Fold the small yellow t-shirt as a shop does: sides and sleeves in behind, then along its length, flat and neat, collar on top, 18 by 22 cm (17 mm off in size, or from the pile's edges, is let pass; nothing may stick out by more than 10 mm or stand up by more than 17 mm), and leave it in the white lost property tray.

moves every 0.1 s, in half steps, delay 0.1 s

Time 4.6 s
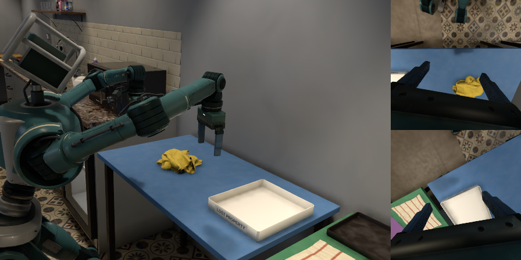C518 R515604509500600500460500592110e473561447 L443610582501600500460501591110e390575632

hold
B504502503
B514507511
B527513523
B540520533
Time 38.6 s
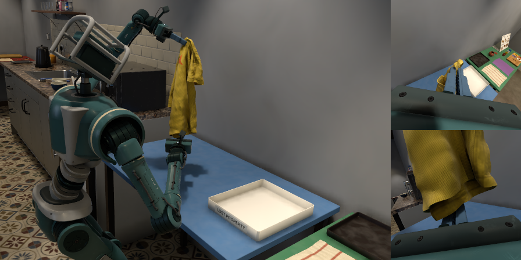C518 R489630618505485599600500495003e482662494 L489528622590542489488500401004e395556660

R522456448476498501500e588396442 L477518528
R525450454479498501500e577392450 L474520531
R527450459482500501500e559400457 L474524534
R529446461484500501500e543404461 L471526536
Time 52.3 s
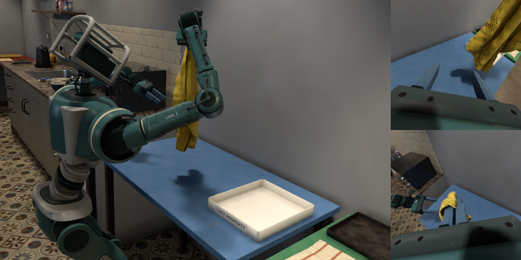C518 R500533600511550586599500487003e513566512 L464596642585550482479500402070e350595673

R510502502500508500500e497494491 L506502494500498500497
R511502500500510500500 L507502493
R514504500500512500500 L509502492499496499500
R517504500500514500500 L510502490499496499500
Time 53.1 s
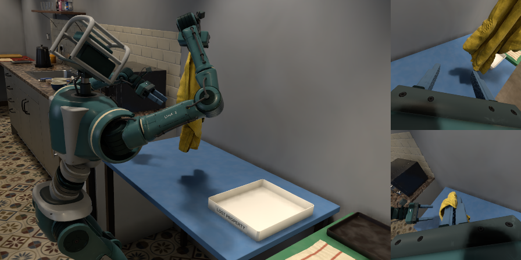C518 R506535600524550583596500472003e513565511 L467596639586549485483500401067e354595674

R527506502500524500500 L517506483499494499500
R527506502500524500500 L519504482501494499500
R528506500500524500500 L520504483501494499497
R530508502500526500500 L519504482500494500500
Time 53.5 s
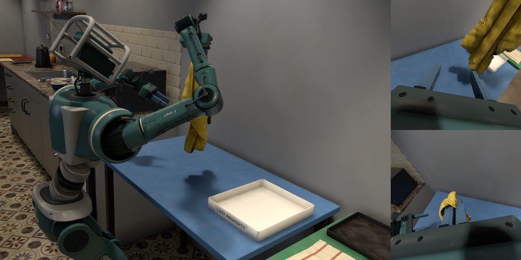C518 R511536601537550578590500457003e512563511 L471597635587548488487500401064e360594675

R530508502500526500500 L520504480499494499500
R531508500500528500500 L520504480500494497500
R534508500501530499500 L521506479500494497496e537494500
R534508500501530499500 L523506478500492497500
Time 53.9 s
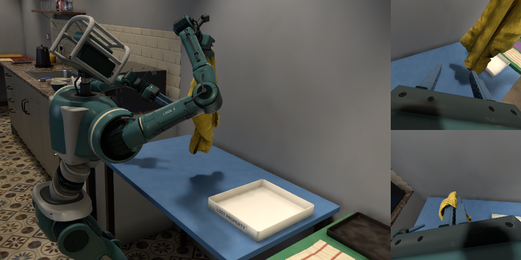C518 R517538601552550569580500440003e511561513 L475598631588548492491500400061e367594676

R534508500500530500500 L524504479501492499500
R535508499500530500500 L523506481500494500500
R533508499500530500500 L523504481499494499496
R533508499500530500500 L521506479500492497500
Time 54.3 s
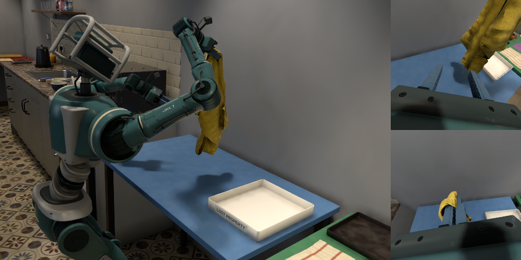C518 R525539601565550557566500425003e510559515 L480599627588547497496501400057e376594676

R533508499500530500500 L523506478501492499500
R534508498500530500500 L523506478501494499500
R533508499500530500500 L523504478499494499496
R533508499500530500500 L521504479499492499500
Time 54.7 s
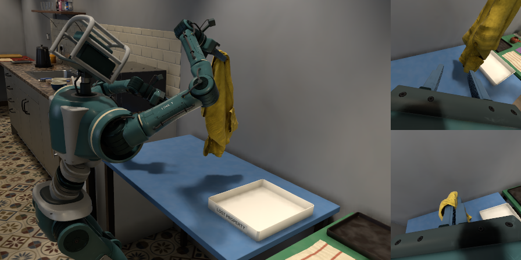C518 R531541601576550541548500412003e508557520 L485600622589546501501501400053e386594675

R530510499500530500500 L521504479500492497500e543494489
R528508498500528500500 L521504479501494499500
R528508498500528500500 L520504480501494499496
R527508499501526499500 L519506482499494499500
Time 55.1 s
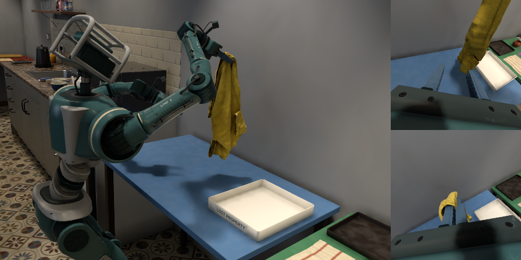C518 R538543600583550524528500404003e506556525 L489601618589544506506500400049e395593673

R527508499500526500500 L519506482499494499500
R525506498500524500500 L519504482500494500500
R523506497500522500500 L519504485501494499497
R521506499500522500500 L517504483
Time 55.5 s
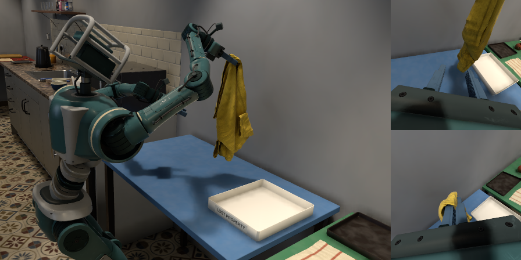C518 R543545600586550509510500401003e504555531 L493602614589544509511500401045e402594670

R520506500500522500500 L516504485499496499500
R518506499500520500500 L513502487499494499500
R517506497501516499500 L511502489
R514504497501514499500 L511502489501498499500
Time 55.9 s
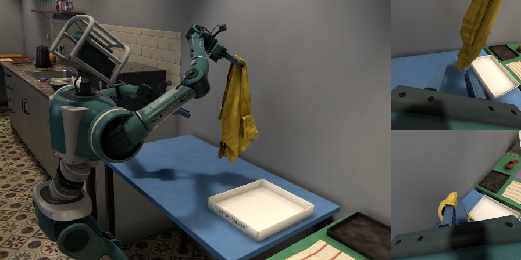C518 R548546600586550495494500400003e501555536 L497603611589543513514499401042e408594667

R511504500500512500500 L510504490501498499500
R508502500500510500500 L509502492500496500500
R508502500500508500500 L506500494500498500497
R506502500500506500500 L504500496
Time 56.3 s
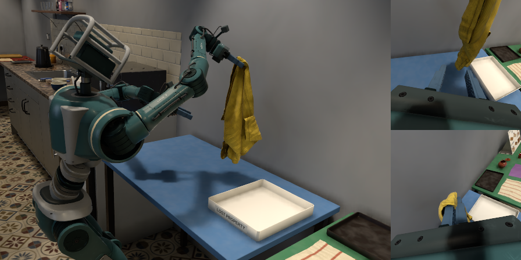C518 R550547599586550488486500401003e500555540 L499604609589543515516500401042e412594665

R503502500
R500500500500502500500
hold
hold
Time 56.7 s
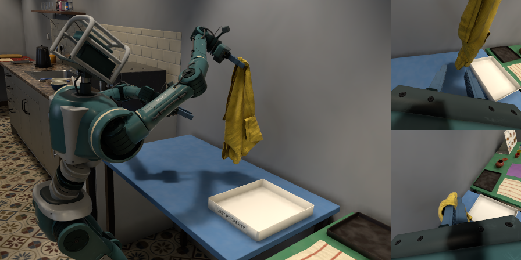C518 R551547599585550485483500402003e499555541 L499604609589543515516500401039e413594665

hold
L500500500500498500500
hold
hold
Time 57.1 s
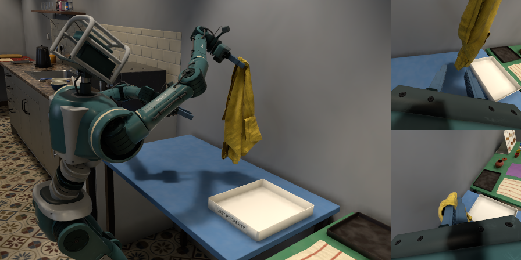C518 R551547599585550485482500402003e499555542 L499604609589543515517500401039e413594665

hold
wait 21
L510496499500496500500
L518494496501488499500e527488482
L530490493503480497500e544482468
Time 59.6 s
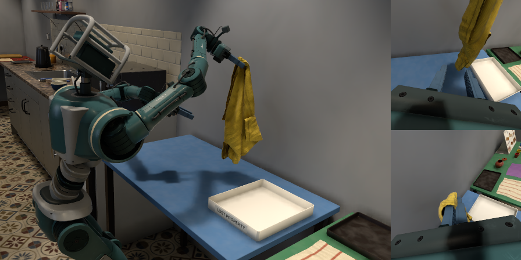C518 R551547599585550485483500402003e499555542 L501603609589542517519500402039e414594664

L534488492501476496497e553482457
L538486491501474496500
L538488491501474496500
L537488492504474496500e544470451
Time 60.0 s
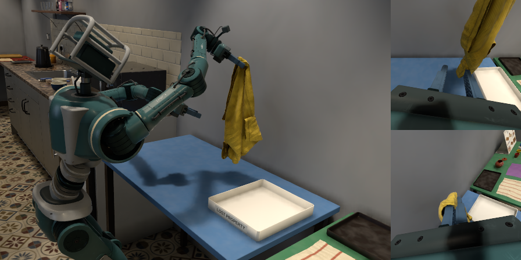C518 R551547599585550485482500402003e499555542 L508601607586540533536500407036e424590656

L537488492504474496500e539454448
L537486492503474494500e536450442
L535486491501474496497e533454440
L535486491503476497500e531458437
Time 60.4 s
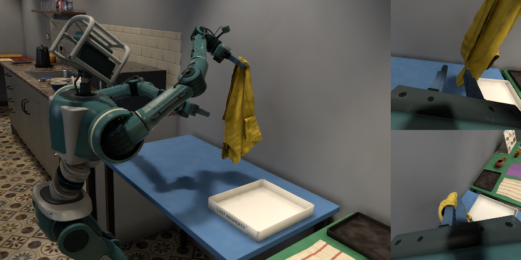C518 R551547599585550485482500402003e499555542 L516599605579537549553501415033e433582645

L535486491503476497500e529462432
L535486491501474496500e526464427
L535486491501474496497e525474425
L535486491504474496500e525486423
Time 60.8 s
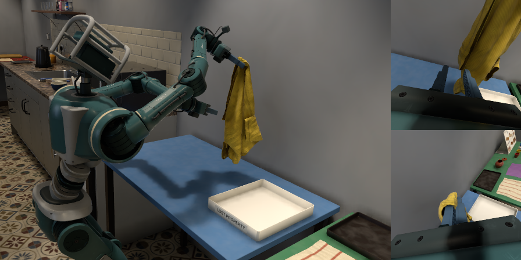C518 R551547599585550485482500402003e499555542 L523596603569534564568501426030e439574630

L533488491503476497500
L526490492501480496500
L517494495500486497500
L509496497501494499500
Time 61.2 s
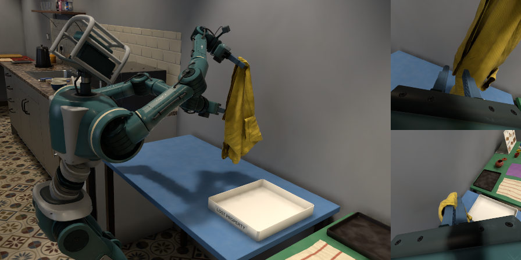C518 R551547599585550485482500402003e499555542 L529594601559532575579500438030e444573615

hold
hold
hold
L503502506
L504504510
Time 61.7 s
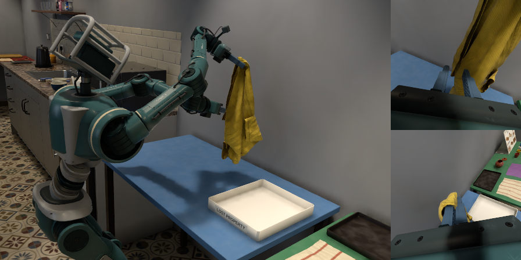C518 R551547599585550485483500402003e499555542 L530593601558531576579500439030e445574613

L505506517
L505506520
L505508523
L505508523
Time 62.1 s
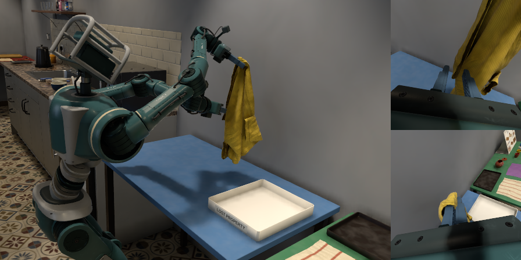C518 R551547599585550485483500402003e499555542 L531594604558531576579500439030e445574614

L507506518
L504504513
hold
hold
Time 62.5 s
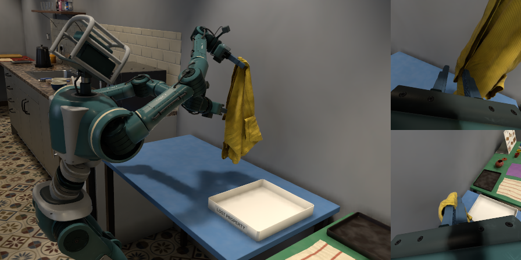C518 R551547599585550485483500402003e499555542 L532596608558531576579500439030e444575617

hold
hold
hold
hold
L500500497
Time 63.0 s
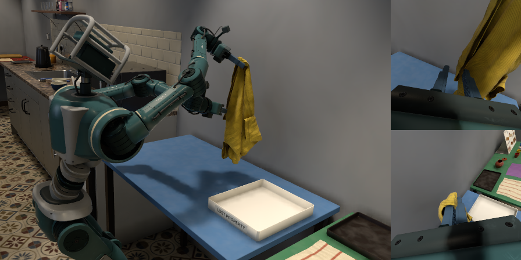C518 R551547599585550485482500402003e499555542 L532596608558531575579500439030e444575617

hold
hold
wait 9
L499504504
L498506507
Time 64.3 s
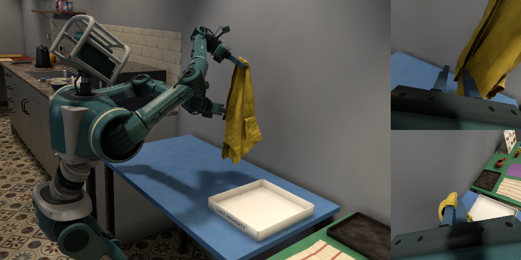C518 R551547599585550485483500402003e499555542 L532596608558531575579500439030e444575617

L501508510
L506506511
L507504513
L508504514
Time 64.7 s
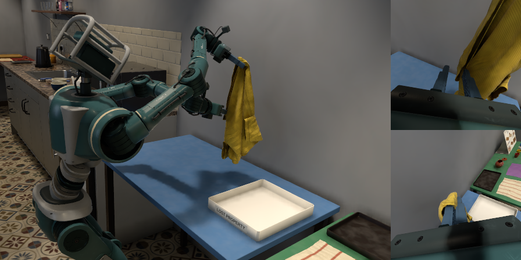C518 R551547599585550485483500402003e499555542 L533597610558531575579500439030e444576618

L508506514
L507506516
L505504514
L504504513
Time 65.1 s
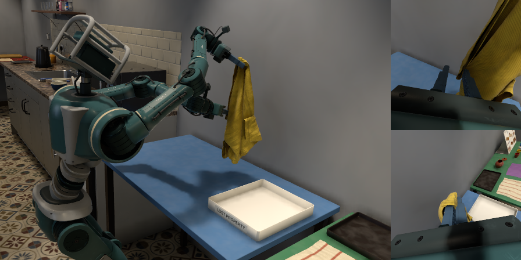C518 R551547599585550485483500402003e499555542 L534598613558531575579500439030e444577619

hold
hold
L500500500
hold
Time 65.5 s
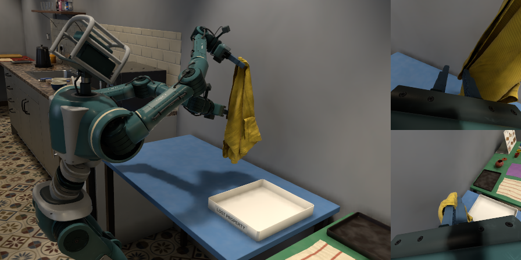C518 R551547599585550485483500402003e499555542 L535599614558531575579500439030e444577620

hold
hold
hold
hold
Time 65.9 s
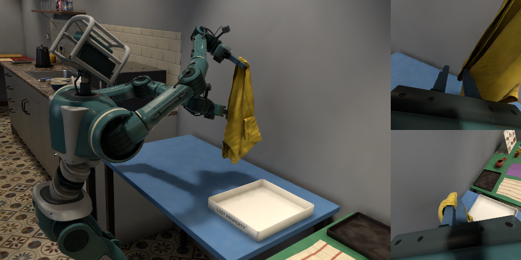C518 R551547599585550485482500402003e499555542 L535599614558531575579500439030e444577620

hold
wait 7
L494496491
L488494481
L485496470
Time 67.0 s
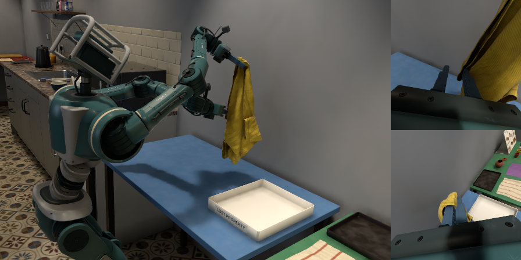C518 R551547599585550485483500402003e499555542 L534598613558531575579500439030e444577620

L488504464500500500504
L496514467
L503522475
L506524489
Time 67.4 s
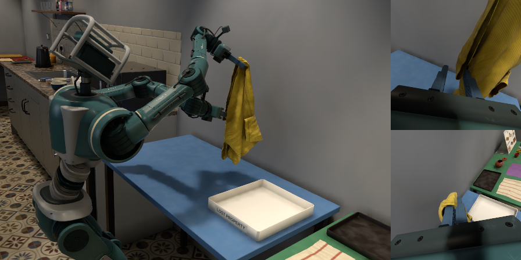C518 R551547599585550485482500402003e499555542 L532600607558531575579500439034e445577617

L507522499
L508516511
L511510517
L512508521
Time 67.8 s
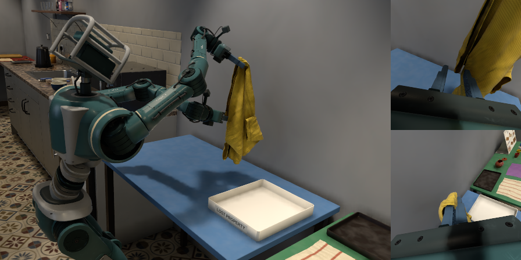C518 R551547599585550485483500402003e499555542 L534604607558531576579500439034e446579615

L511508520
L510506519
L507504516
L504504510
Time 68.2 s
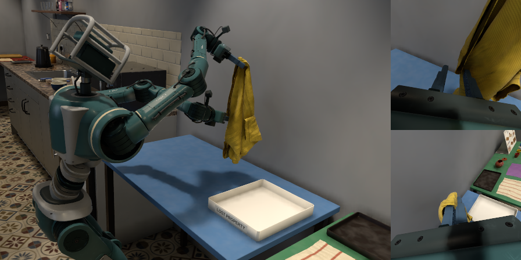C518 R551547599585550485483500402003e499555542 L536605611558531576580500439034e446581616

L500502503
hold
hold
hold
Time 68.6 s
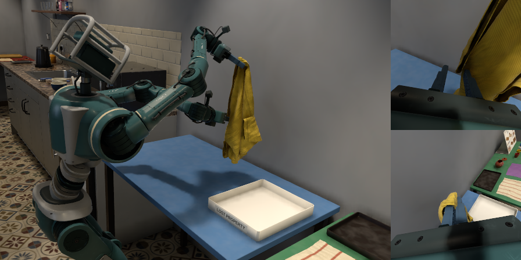C518 R551547599585550485483500402003e499555542 L536606612558531575579500439034e446581617

hold
hold
hold
hold
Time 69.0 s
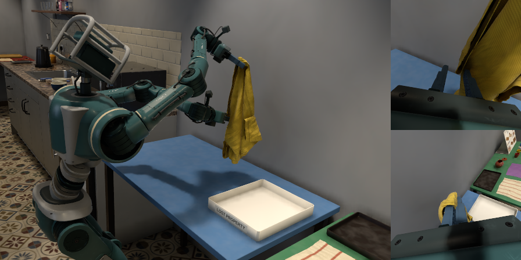C518 R551547599585550485482500402003e499555542 L536605612558531575579500439034e446581617

hold
hold
hold
hold
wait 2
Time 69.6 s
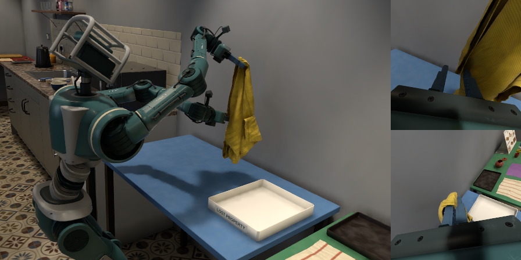C518 R551547599585550485483500402003e499555542 L536605612558531575579500439034e446581617

hold
hold
hold
hold
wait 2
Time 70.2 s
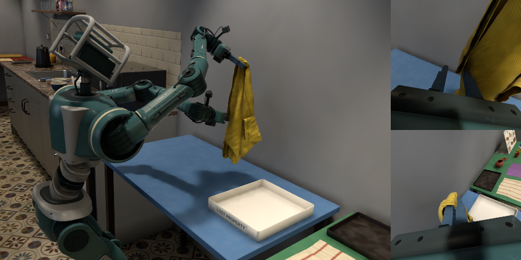C518 R551547599585550485483500402003e499555542 L536605612558531575579500439034e446581617

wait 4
L497498506
L493496510
L490496515
L490498518
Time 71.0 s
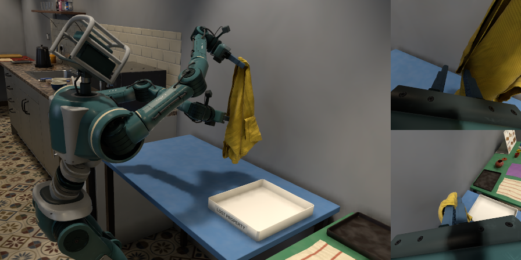C518 R551547599585550485483500402003e499555542 L536605613558531575579500439034e445581618

L490498518
L490500518
L488502517
L488502517
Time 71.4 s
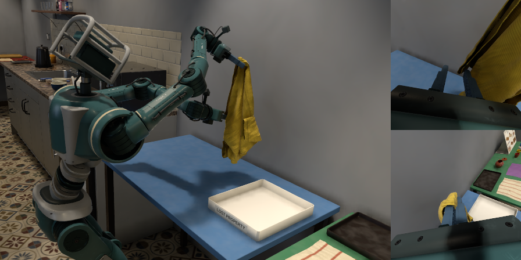C518 R551547599585550485483500402003e499555542 L534605617558531575579500439034e444580623

L490502515
L493502513
L496502507
hold
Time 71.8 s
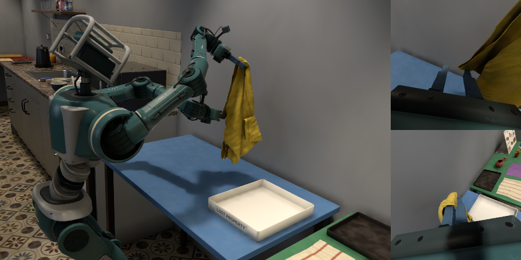C518 R551547599585550485483500402003e499555542 L532605620558531575579500439034e442579626

hold
hold
hold
hold
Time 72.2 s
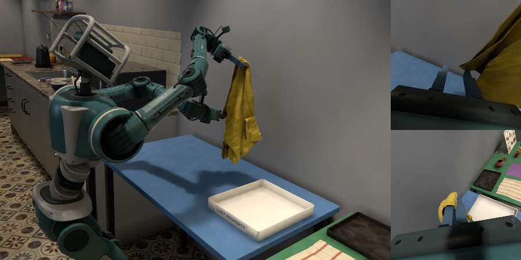C518 R551547599585550485482500402003e499555542 L531605620558531575579500439034e442579627

hold
hold
hold
hold
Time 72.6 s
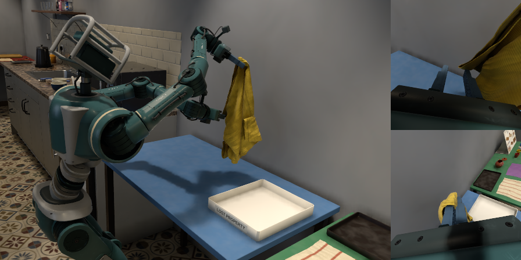C518 R551547599585550485482500402003e499555542 L531605620558531575579500439034e442579627

hold
hold
hold
hold
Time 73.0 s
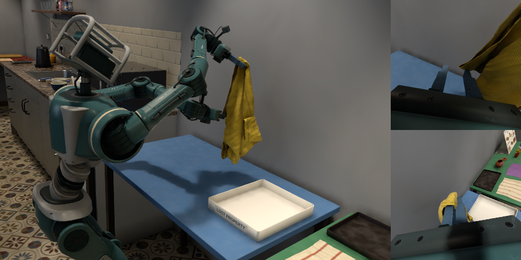C518 R551547599585550485483500402003e499555542 L531605620558531575579500439034e442579627

hold
hold
hold
L500500503500512500500
L501500504500524500503
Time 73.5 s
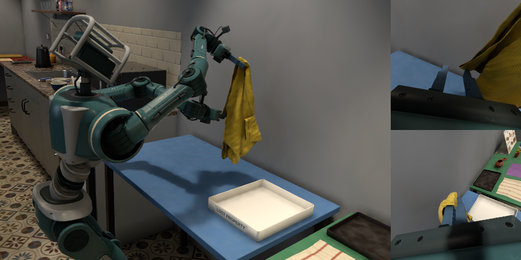C518 R551547599585550485483500402003e499555542 L531605620558531575579500439034e442579627

L501500507500530500500
L503500506500530500500
L504500504500530500500
L504502504499530501503
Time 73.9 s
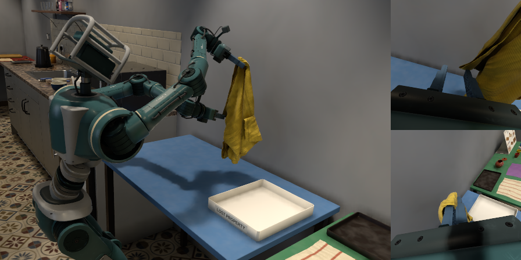C518 R551547599585550485483500402003e499555542 L532605621571531563567500426037e437578636

L504502504499530501500
L506500506500530500500
L507500504500530500500
L507500504500530500500
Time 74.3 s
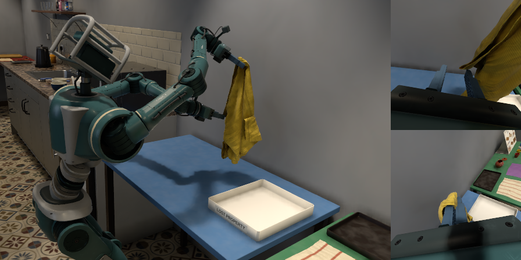C518 R551547599585550485483500402003e499555542 L533605622583531547549500413040e431578645

L506500503500530500500
L507502502500530500500
L508502503497530500500e473500527
L510500502497530500500
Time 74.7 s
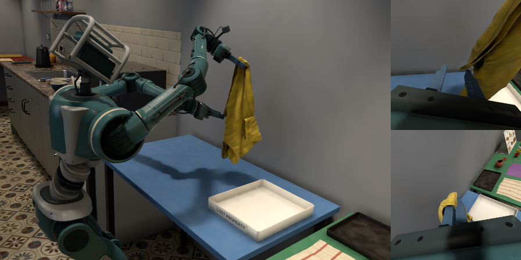C518 R551547599585550485483500402003e499555542 L534605623591531528529500404040e425579653

L508498503500530500500
L508502500500530500500
L508502500500530500500
L510502502500530500500
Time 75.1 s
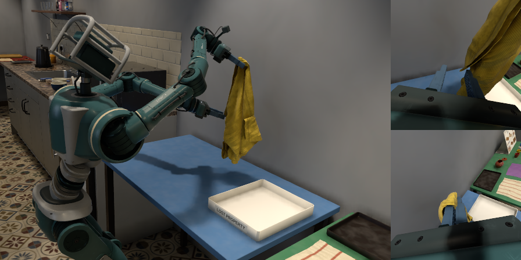C518 R551547599585550485483500402003e499555542 L536605623595531508508500400040e420579657

L508500500500530500500
L508498500500528500500
L506498500500518500500
hold
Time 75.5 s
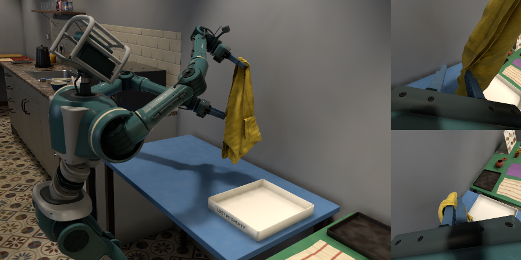C518 R551547599585550485483500402003e499555542 L538605623594531488487500401040e417577658

L500500497
hold
hold
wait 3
L507502499500500500496
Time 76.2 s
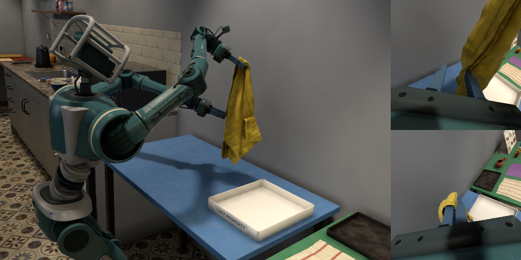C518 R551547599585550485483500402003e499555542 L538605623594531485484500401040e417576658

L517504497500500500492
L524504496
L524504496500500500496
L523504497e519490479
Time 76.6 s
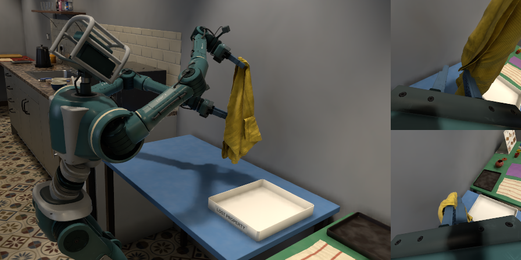C518 R551547599585550485482500402003e499555542 L542606622594531485484500401029e420576656

L520504497e517492480
L513500499e511498489
hold
hold
